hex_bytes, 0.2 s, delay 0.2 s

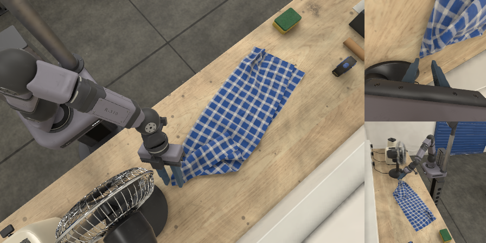R -31 882 29, 24 81 -54, 92 -37 -15, 39. Camera 926, 0 97 26, 100 0 0

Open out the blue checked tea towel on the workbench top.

8B38DA73578E8396D2611
